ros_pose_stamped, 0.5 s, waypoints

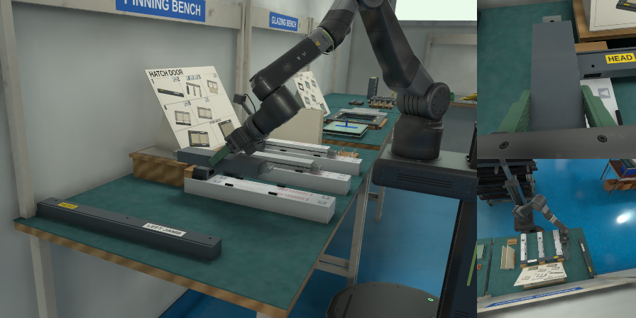R 522 484 915, 74 1 -68, 1 -100 0, 58. Base. Camera 45 1375 1202, 41 -87 -28, -90 -44 4
pose: {position: {x: 0.5222, y: 0.4842, z: 0.9154}, orientation: {x: -0.916, y: -0.002, z: -0.401, w: 0.003}}
gripper: {position: 0.0577}
base: {forward: 0.0000, left: 0.0000, turn_left: 0.000}

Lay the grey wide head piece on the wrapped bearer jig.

pose: {position: {x: 0.4289, y: 0.4217, z: 0.8983}, orientation: {x: -0.919, y: 0.000, z: -0.395, w: -0.002}}
gripper: {position: 0.0479}
base: {forward: 0.0000, left: 0.0001, turn_left: 0.000}
